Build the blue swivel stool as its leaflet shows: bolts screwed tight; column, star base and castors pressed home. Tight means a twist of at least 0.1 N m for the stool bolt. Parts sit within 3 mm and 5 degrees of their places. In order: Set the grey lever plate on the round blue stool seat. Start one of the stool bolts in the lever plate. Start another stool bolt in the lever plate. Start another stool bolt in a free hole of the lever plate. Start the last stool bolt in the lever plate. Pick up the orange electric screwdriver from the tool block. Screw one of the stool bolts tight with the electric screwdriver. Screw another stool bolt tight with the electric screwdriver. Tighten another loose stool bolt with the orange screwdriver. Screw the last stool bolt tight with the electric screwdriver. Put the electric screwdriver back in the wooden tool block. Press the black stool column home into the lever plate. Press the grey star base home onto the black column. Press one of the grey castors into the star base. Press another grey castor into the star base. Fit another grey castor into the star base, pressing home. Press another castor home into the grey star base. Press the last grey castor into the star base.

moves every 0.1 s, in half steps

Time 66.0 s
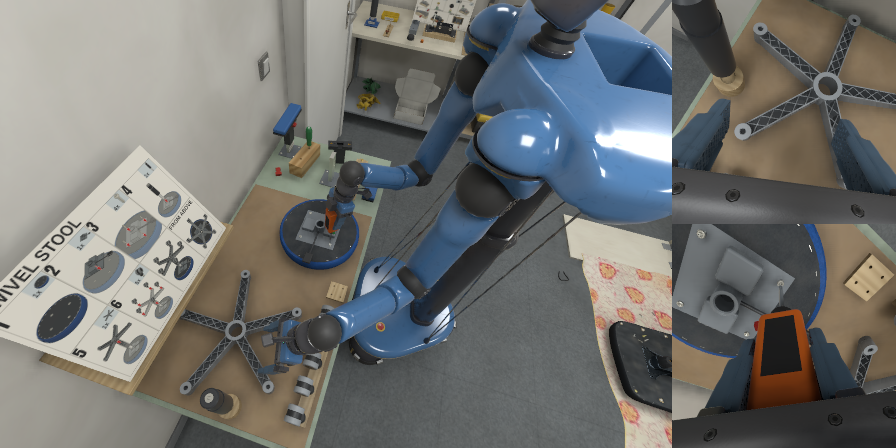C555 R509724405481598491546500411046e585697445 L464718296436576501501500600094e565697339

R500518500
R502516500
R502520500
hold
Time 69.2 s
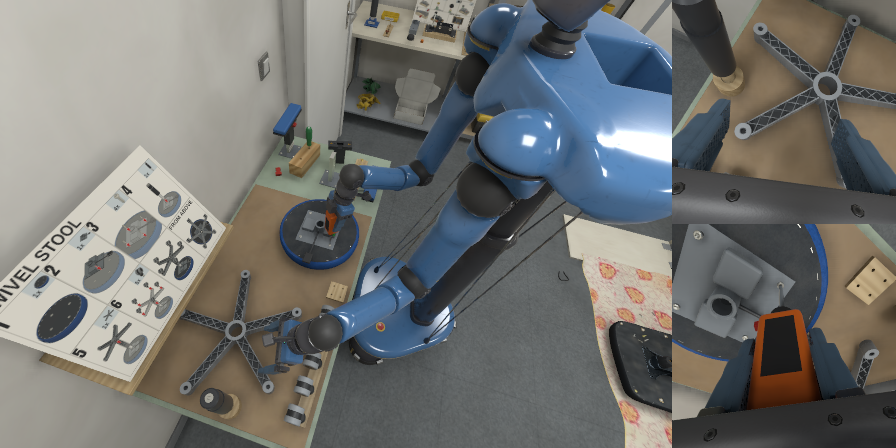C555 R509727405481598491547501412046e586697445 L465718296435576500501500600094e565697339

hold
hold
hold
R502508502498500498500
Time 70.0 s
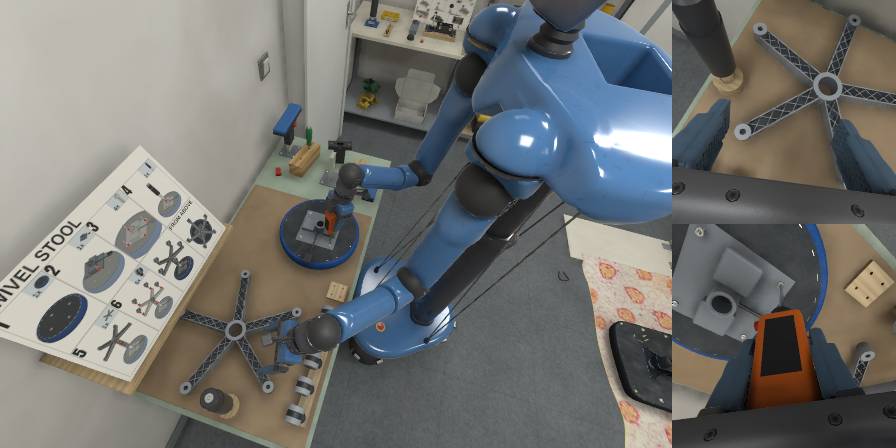C555 R509726405482598490549500413046e586697445 L464718296436577500501500600094e565697339

R505466512500504500500
R512472537500512502500
R519482565500520502500
R524490581500522500500
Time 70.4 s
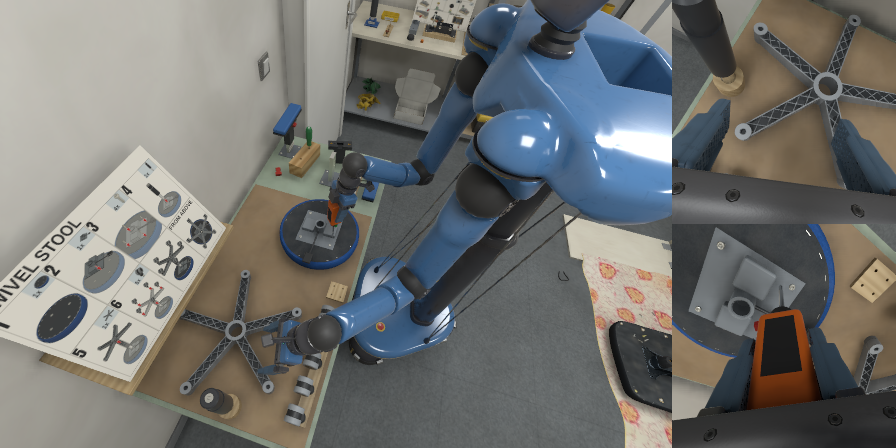C555 R511720413481598491542500409046e588698447 L464718296436577501501500600094e565697339

R526494587500522500500
R526500585500522500500
R526504575500522500500
R517510551502518500500
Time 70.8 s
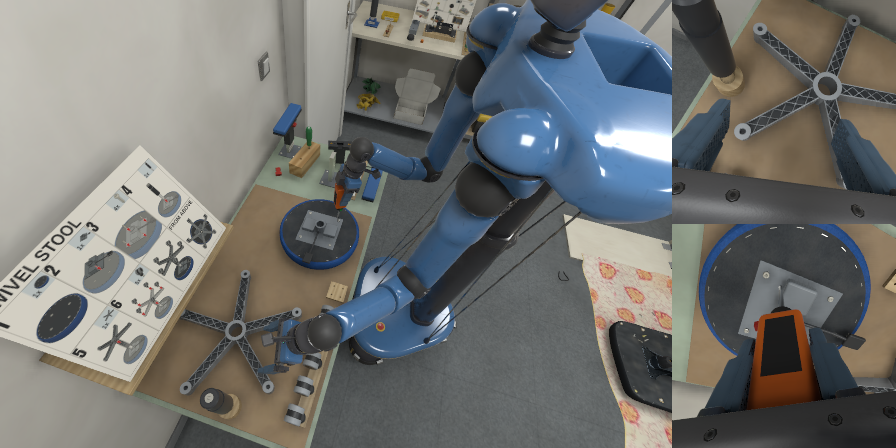C555 R517720431480598494526499404046e598698452 L464718296436576501501500600094e565697339

R509514528502512500500
R503510510
R500504502
hold
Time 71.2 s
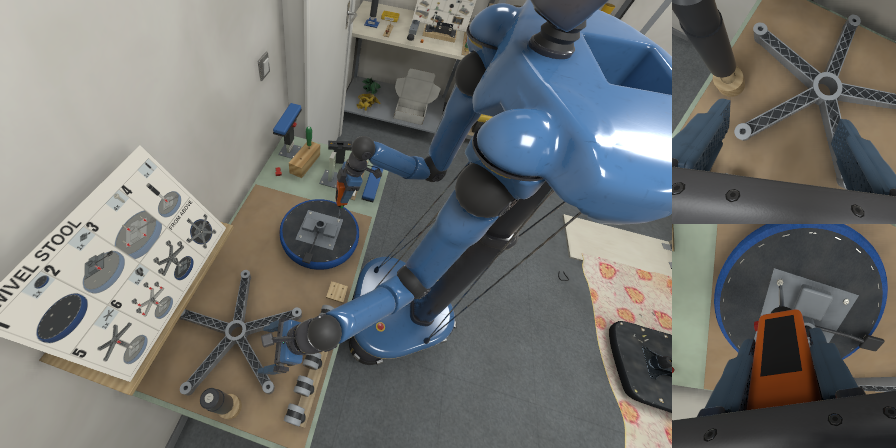C555 R518722435479598496521500402046e601699453 L464718296436577501501500600094e565697339

hold
R502506500
R502514500
R502518500
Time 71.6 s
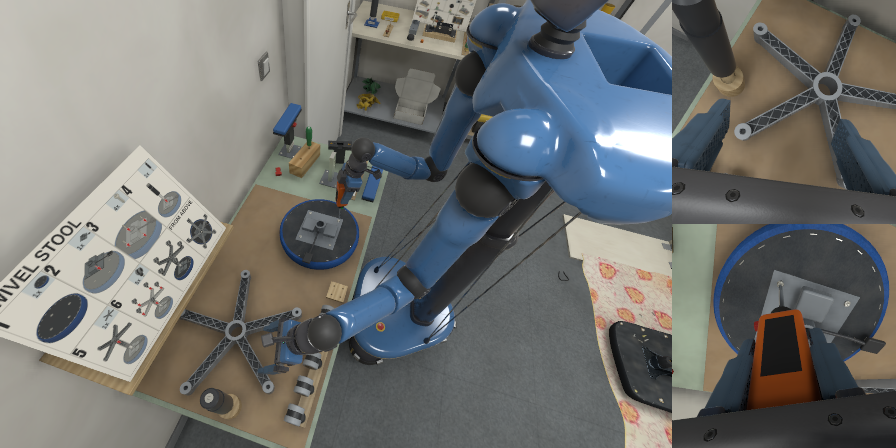C555 R518724435480598496521500402046e601699453 L464718296436577500501500600094e565697339

R500516500
R502514500
R500516500
R500518502
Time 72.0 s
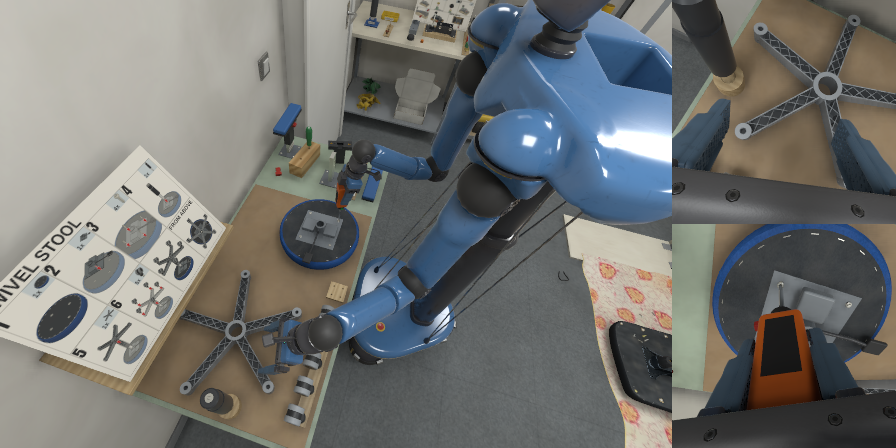C555 R518725435478598496521501402046e602698453 L465718296435576501501500600094e565697339

hold
hold
hold
R500516500
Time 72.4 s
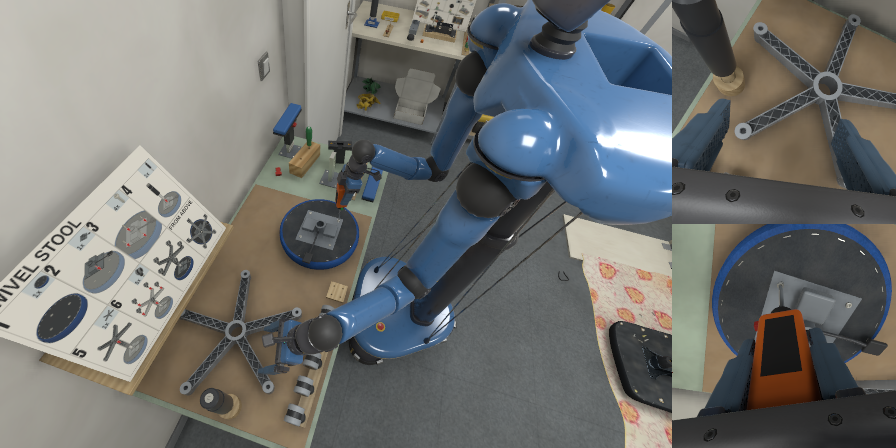C555 R518726435479598496521500402046e602698453 L465718296436576501501500600094e565697339

hold
hold
hold
R500516502
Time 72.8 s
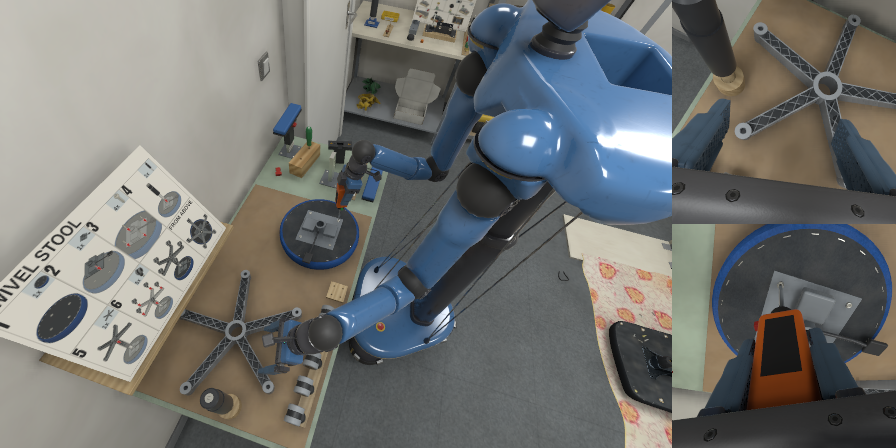C555 R518726435479598496521501402046e602699453 L465718296435576501501500600094e565697339

hold
hold
R500516500
hold
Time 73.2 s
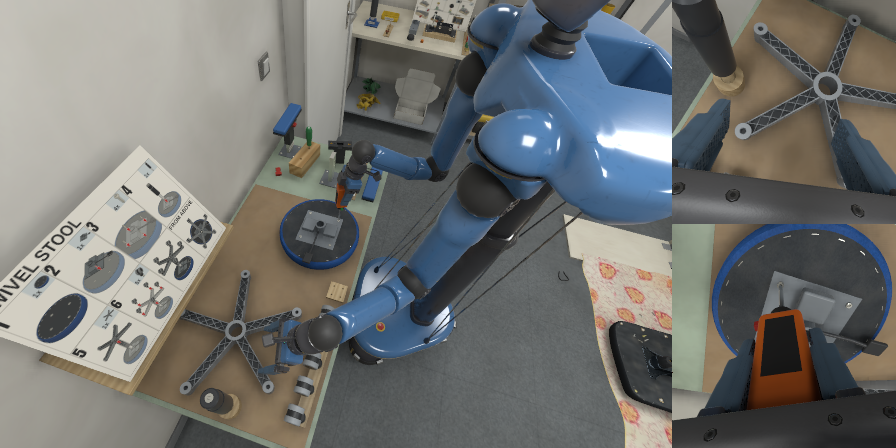C555 R518726435479598496521500402046e602699453 L465718296435576501501500600094e565697339

hold
R500516502
hold
hold
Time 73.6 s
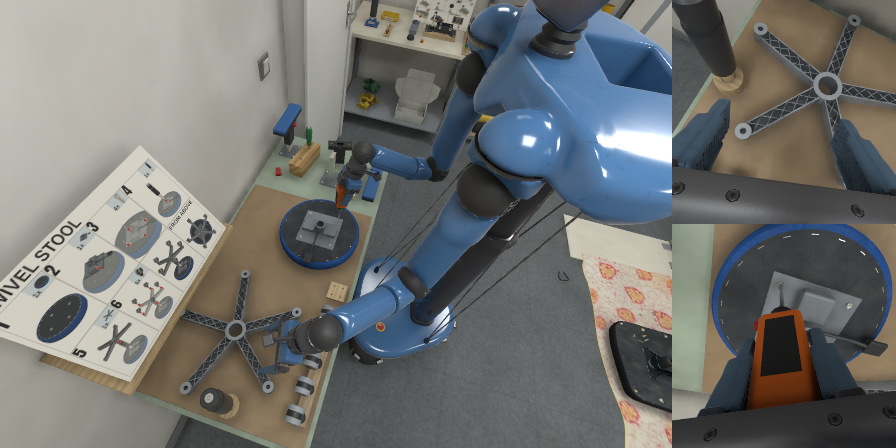C555 R518726435479598496521500402046e602699453 L465718296435576501501500600094e565697339

hold
hold
R500516500
hold
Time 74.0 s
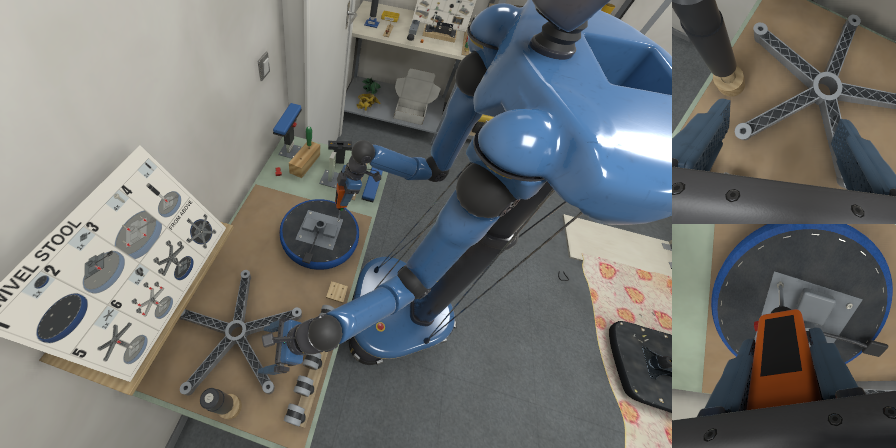C555 R518726435479598496521500402046e603699453 L465718296436576501501500600094e565697339

hold
hold
hold
hold
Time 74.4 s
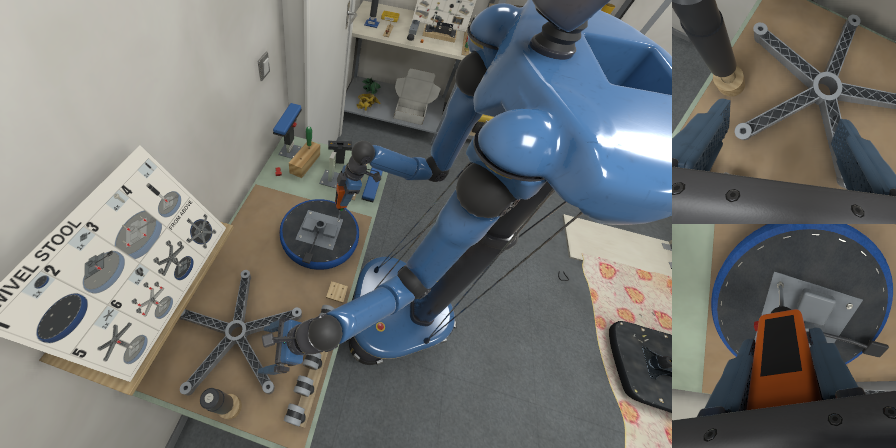C555 R518727435479598496521500402046e603699453 L465718296436576501501500600094e565697339

R502514502
hold
hold
hold
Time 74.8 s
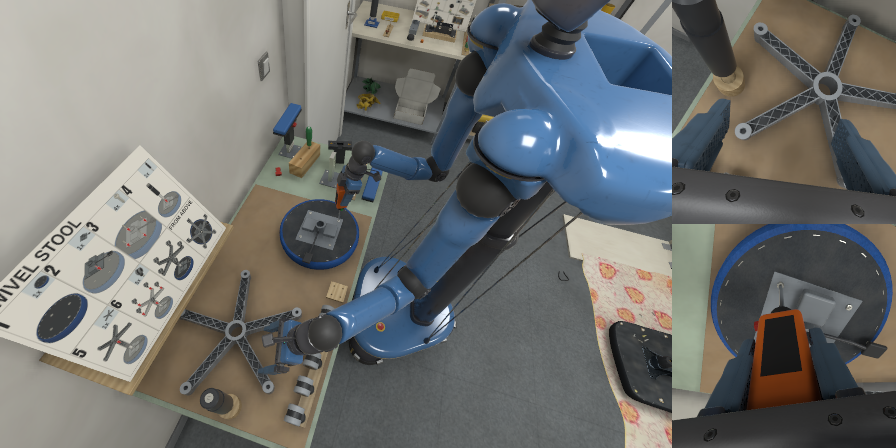C555 R518727435479598496523501403046e603699453 L465718296436576501501500600094e565697339

hold
hold
hold
hold
R500506502500500498500
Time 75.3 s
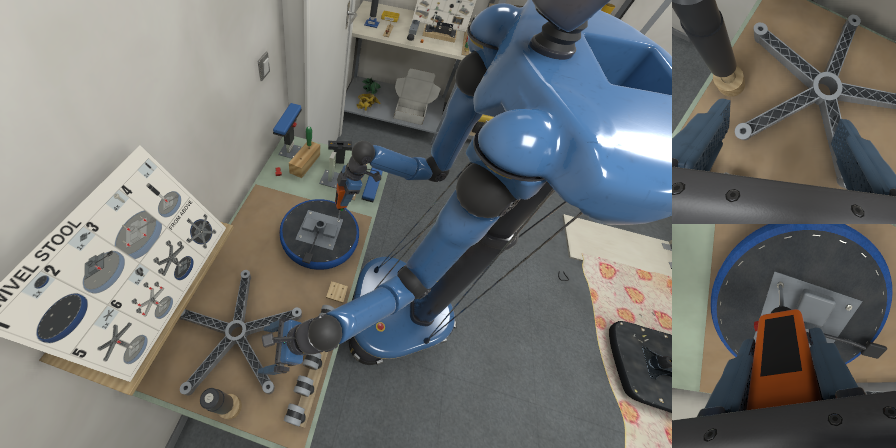C555 R518727435479598496523501403046e603699453 L465718296436576501501500600094e565697339

R500498502500494498500
R500490502
R502480502500500500500
R500470504500508500500
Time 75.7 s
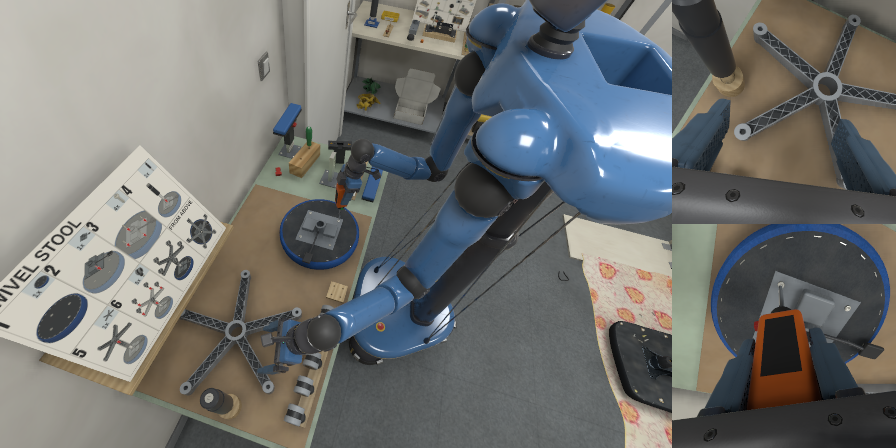C555 R518725435479598495525500403046e602699453 L464718296436577500501500600094e565697339

R493466514500520500500
R476470541500544500500
R459478570500564500500
R449488593500574500500
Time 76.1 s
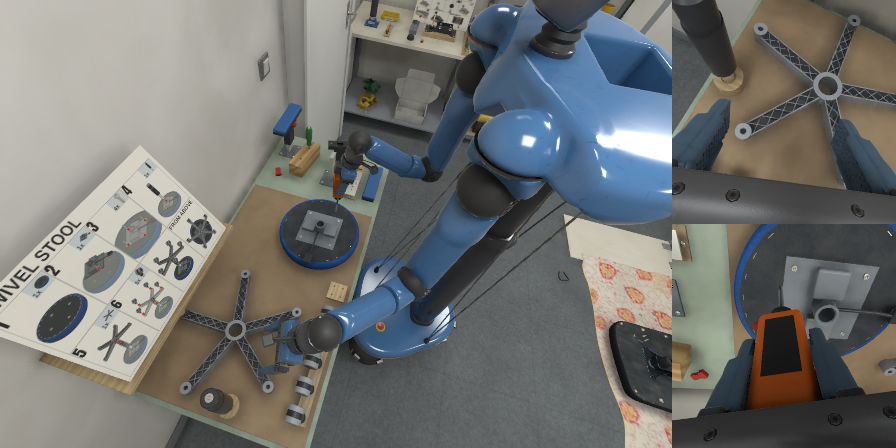C555 R513719444479598501495500400046e595698452 L464718296436576501501500600094e565697339

R443494603500574502500
R443498607500572500500
R445498607502570500500
R447498607502568500500
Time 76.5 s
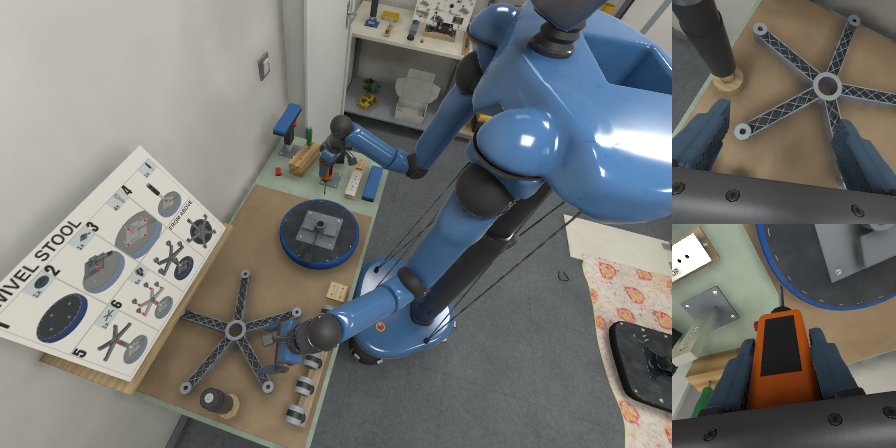C555 R500719467483598511443500418046e582697454 L464718296436576500501500600094e565697339

R447498607500566500500
R447498607500566500500
R447498607502566500500
R447496607502566502500
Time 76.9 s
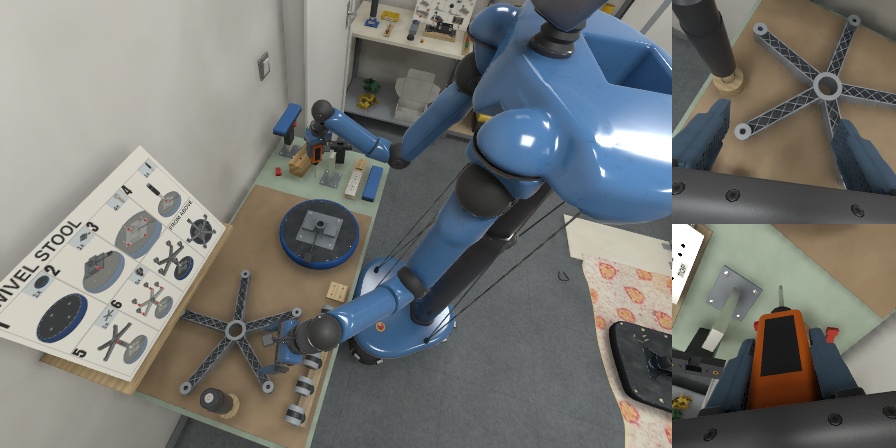C555 R489719490492598518410500455046e566691462 L464718296436577501501500600094e565697339

R449496605502566502500
R449500605502568500500
R451502603500570500500
R455510592502570502500
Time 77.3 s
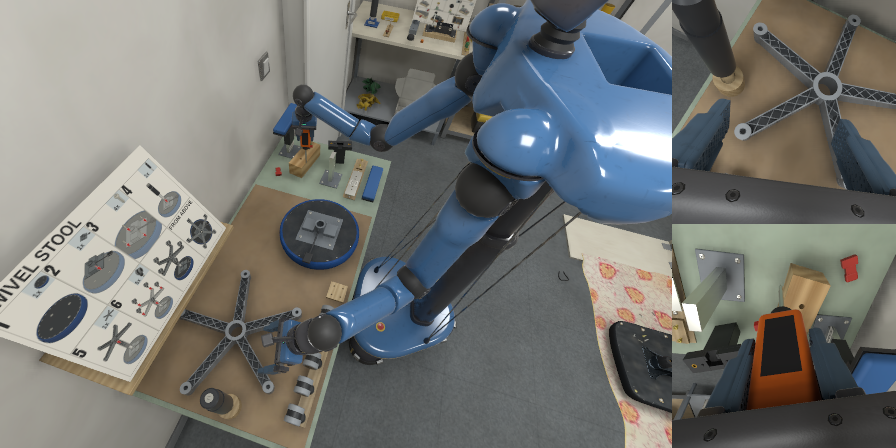C555 R478720513502598520400501506046e549680473 L464718296436576501501500600094e565697339

R462518578502566502500
R476522549502550502500
R489520523502528502500
R498512506502512500500
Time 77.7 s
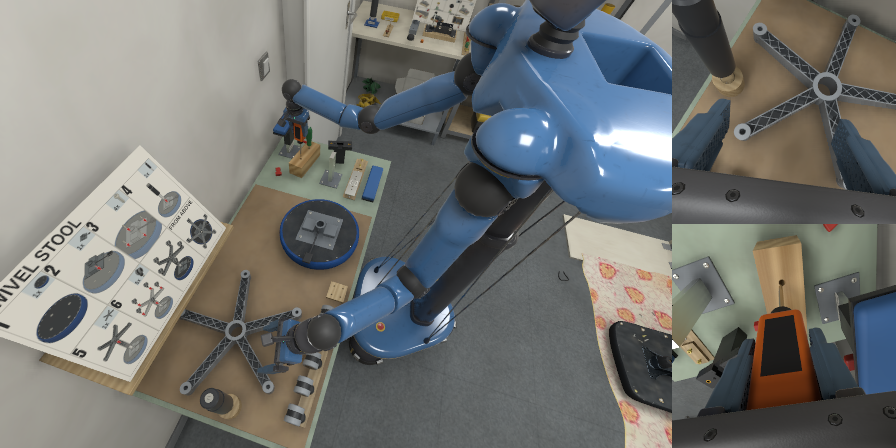C555 R472724525509598519409500541046e540669481 L464718296436577500501500600094e565697339

hold
hold
hold
R498506498
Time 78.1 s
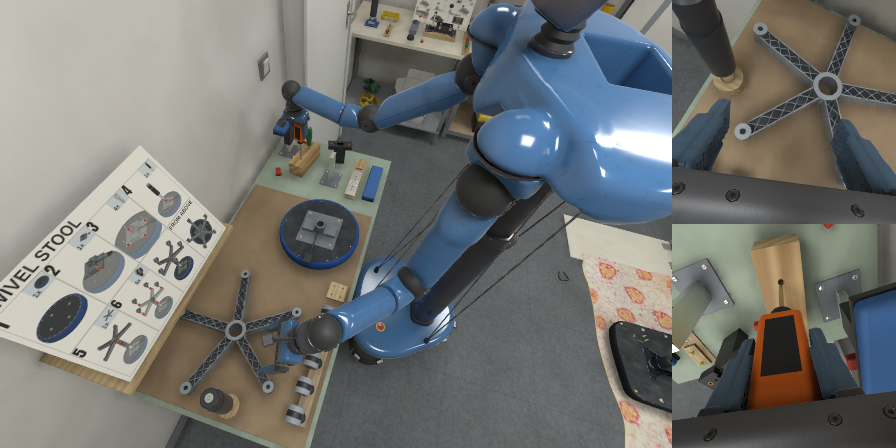C555 R472725525509598519410500544046e539669481 L464718296436577500501500600094e565697339

R498514498
R500520498
R500524500
R500534500
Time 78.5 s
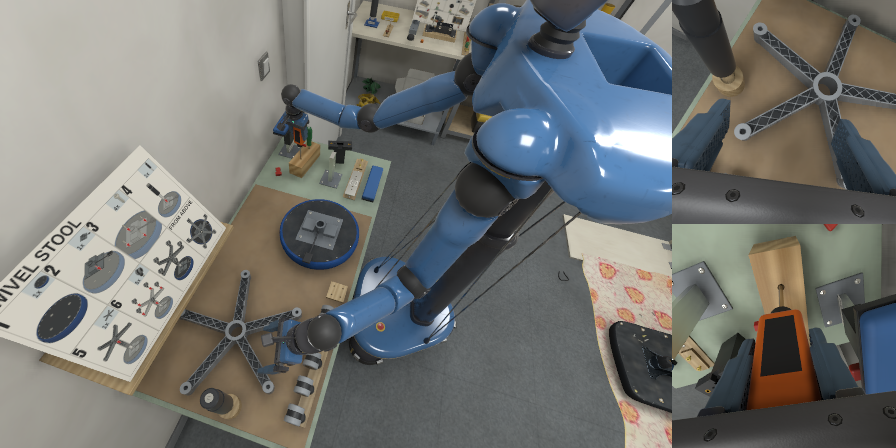C555 R472729525510598519410500544046e539668481 L464718296436577500501500600094e565697339

R500542500
R502546498
R502542498
R502532498
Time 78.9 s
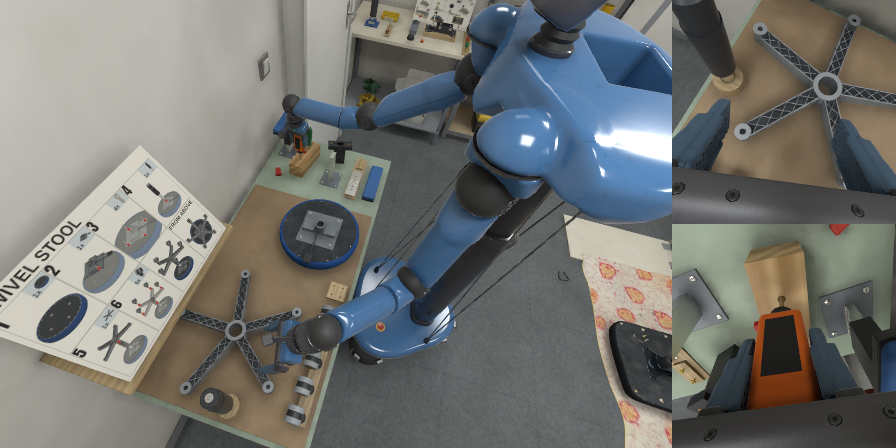C555 R472740525509598519410500544046e538667481 L464718296436577500501500600094e565697339

R500518500
R500506500
hold
hold
hold
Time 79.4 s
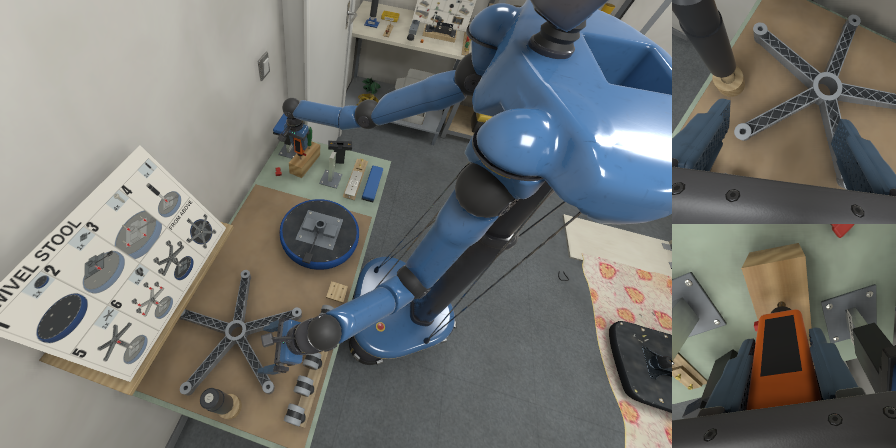C555 R472743525509598519410500544046e537665482 L464718296436577500501500600094e565697339

R502498500500500500526
hold
hold
hold
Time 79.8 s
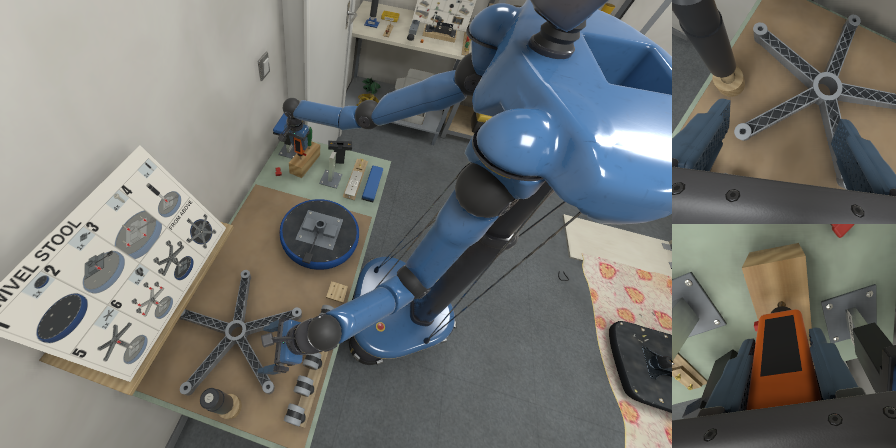C555 R472743525509598519410500543050e537666482 L464718296436577500501500600094e565697339

hold
hold
hold
hold
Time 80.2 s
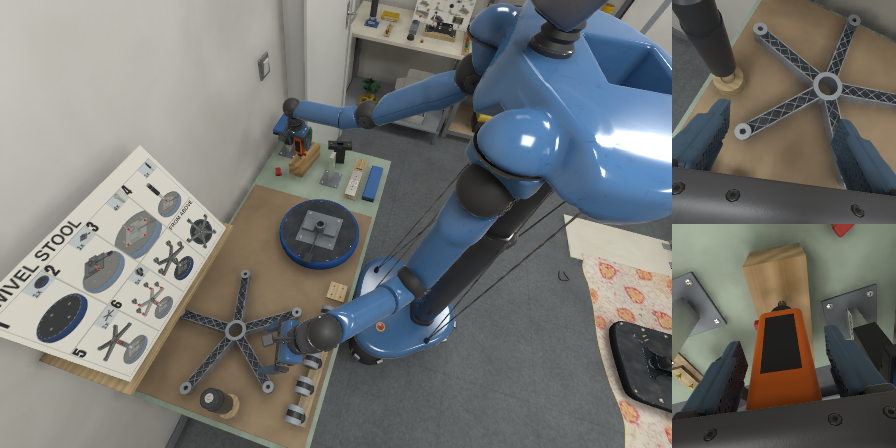C555 R472743525509598519410500543072e537666482 L464718296436576500501500600094e565697339

R496490490 L492496492500498500475
R489470477 L477490477500496500500
R480452463 L456482458500492500500
R476442451 L439476439500486500500
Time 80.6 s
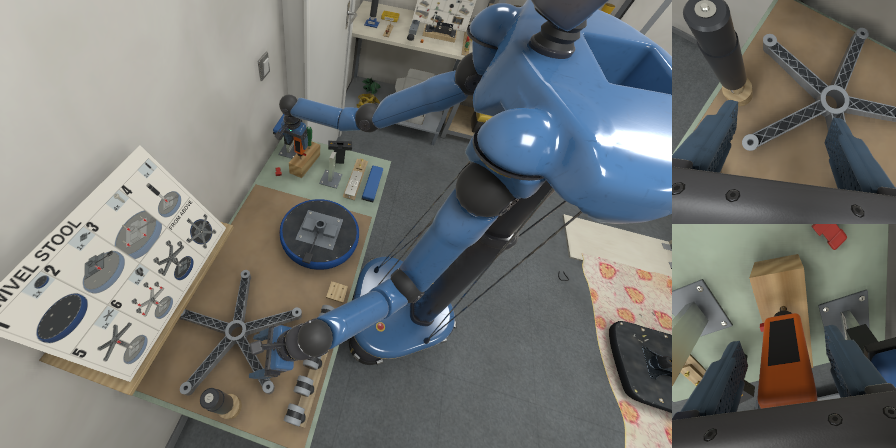C555 R469735519509598519410500544072e537667479 L457715289436576498496500600074e559696335

R488442453502490500500 L435474435500484500500
R512448461506474502500 L439476441500486500500
R533454470508462504500 L445478447498488500500
R559460481510462501500 L449476448498486500500
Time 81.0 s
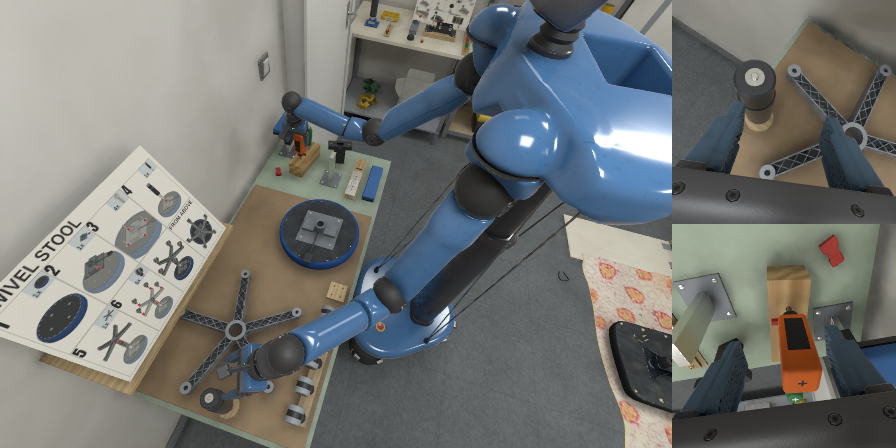C555 R472724511502597525403496524072e544676472 L444711276437577491486500599069e546690326

R588468494514464501500 L447478447500484500500
R606480505516468499500 L452490452500486502500
R617488516518474499500 L470508469500490500500
R621492524518480497500 L487516487
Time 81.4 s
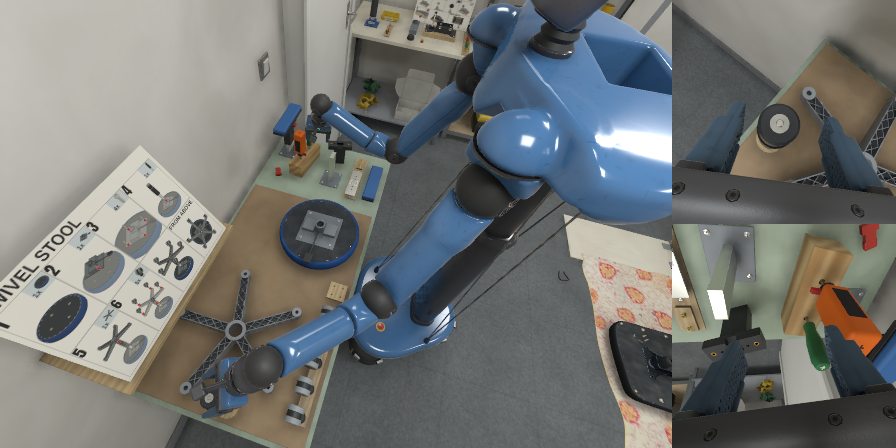C555 R495720512495593536400494502072e566691466 L435710268438577486477500597069e537684320

R623494526518482497500 L498508496
R622494528518484497500 L502502500
R622496528518484497500
R619496526518486497500
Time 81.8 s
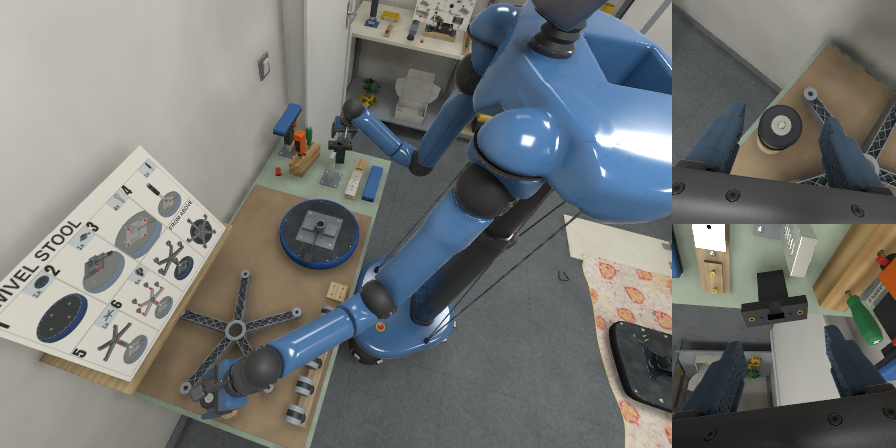C555 R521719518491588547401496488072e590698458 L435711268438577485477500597069e536684320

R617494524518486497500
R601494521516488497500
R575496514514492497500
R547498510510496497500
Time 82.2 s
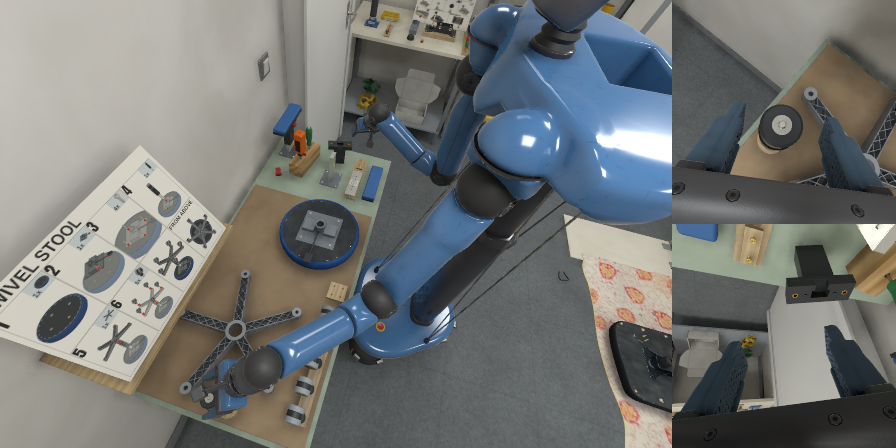C555 R541717522488582556402499480072e608698448 L435711267438577485477500597069e536684320

R520500505
R504500502500500498500
hold
hold
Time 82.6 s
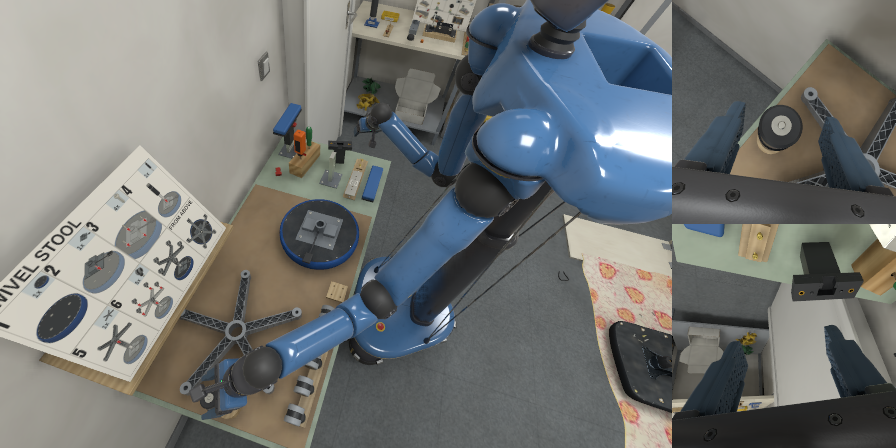C555 R542717522488582556402500480072e610698446 L435711268438577485477500597069e536684320

R500500500 L500520498500498502500
R500500500 L498540498
L498544500
L498534500
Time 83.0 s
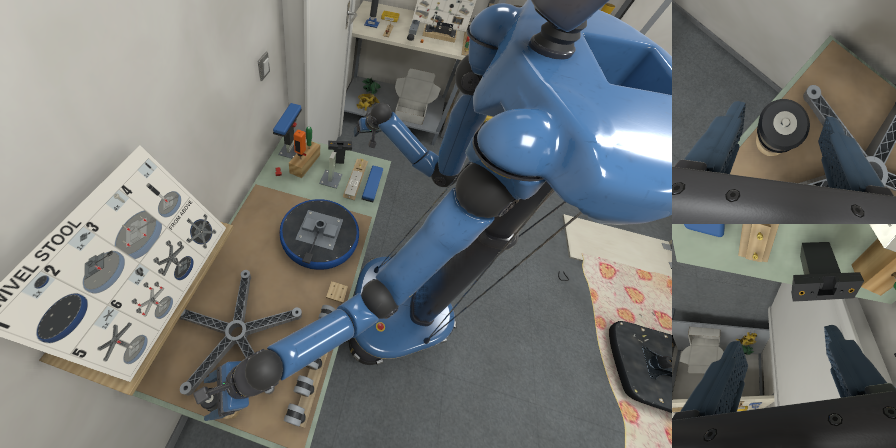C555 R542717522489582556402500480072e610698446 L435719267437576485476500597069e537685321

L500520500
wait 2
L500498500500500500460
L500498500500500500460
L500500500500500500460
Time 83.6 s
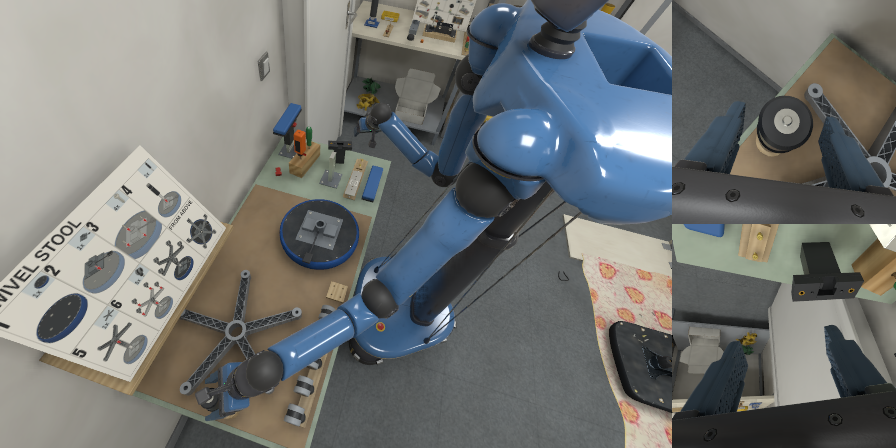C555 R542717522489582556402500480072e610698446 L435720267437576485476500597069e537685321

L500500502500500500460
L500500502500500500460
L500498500500500500490
L500498500500500500490
L500498500500500500490
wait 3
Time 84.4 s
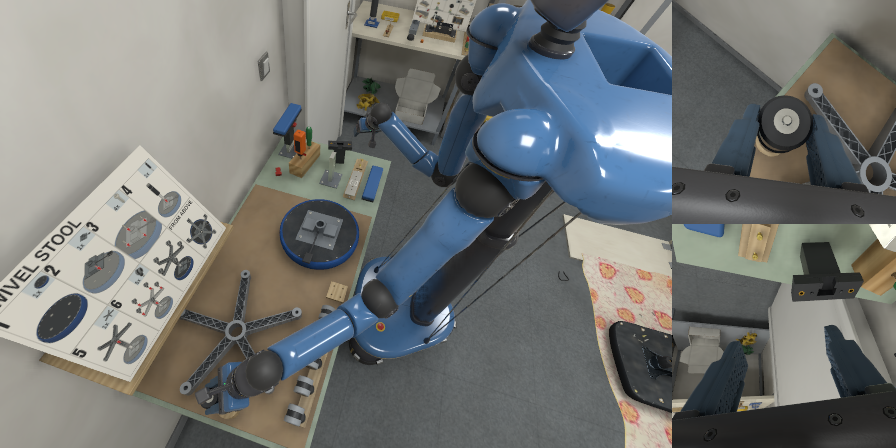C555 R542717522489582556402500480072e610698446 L435720267437576485476500597044e537685321

hold
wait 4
L502474500
L502448502500502500500
L503428514500506502500
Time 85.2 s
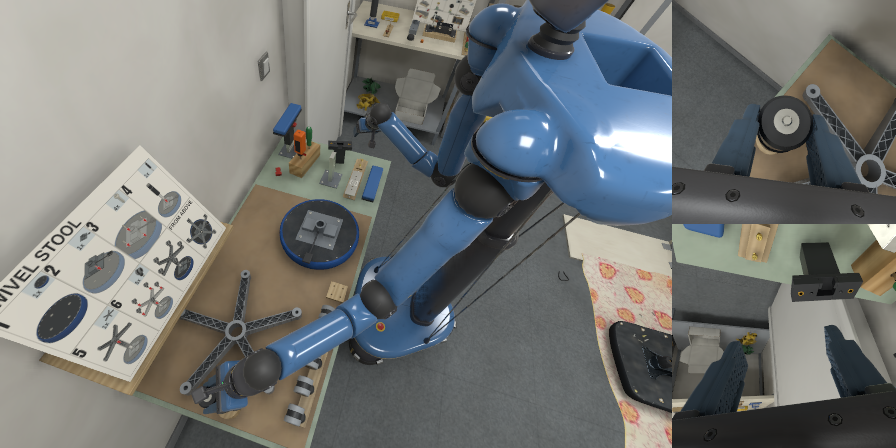C555 R542717522489582556402500480072e610698446 L435714268438577486477500597044e537684320

L514422533498514502500
L525430565500522502500
L532442588502526502500
L535458600500526502500
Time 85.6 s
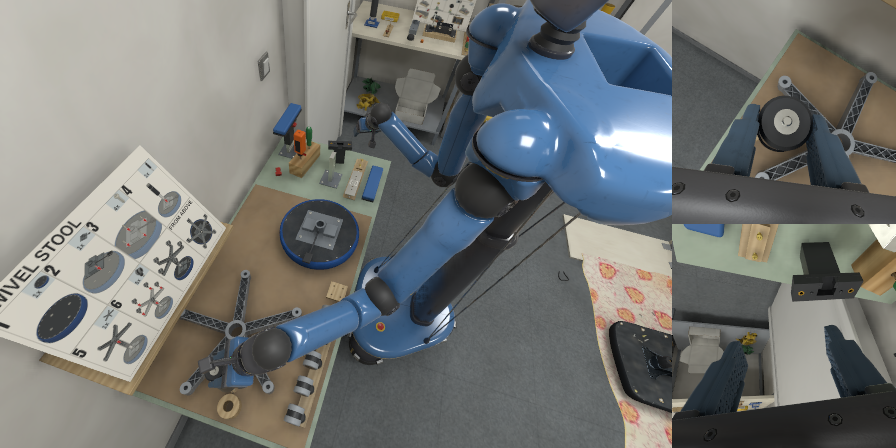C555 R542717522489582556402500480072e610698446 L440702282437577496493500600044e539687323

L535466604500526502500
L537472604500526502500
L539474604500526502500
L541476606500524502500
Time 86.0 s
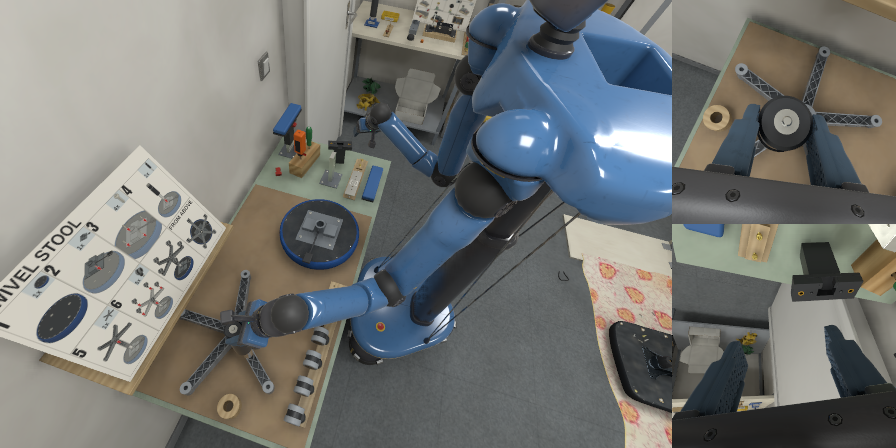C555 R542717522489582556402500480072e610698446 L448697305437577507512500599044e546691331

L541478608500524502500
L541480606500524502500
L539480606500524502500
L539480606502524502500
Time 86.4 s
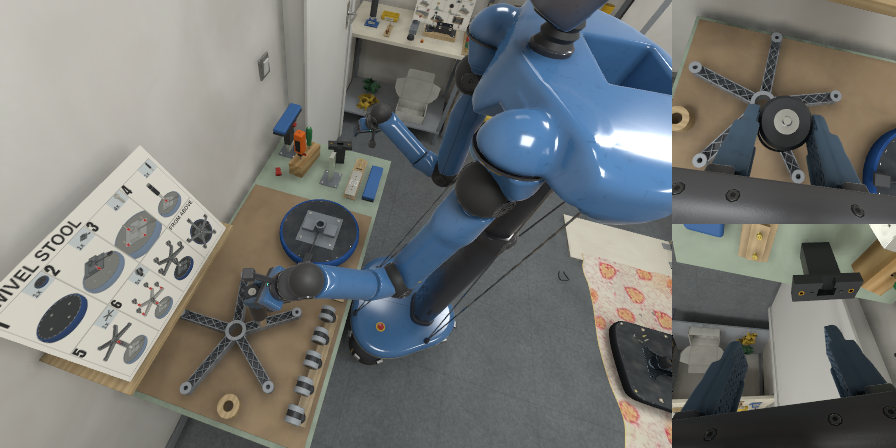C555 R542717522489582556402500480072e610698446 L456694328439577518529500596044e553695338

L541480606502524502500
L543482604500524502500
L543482606500524502500
L543482606500524502500
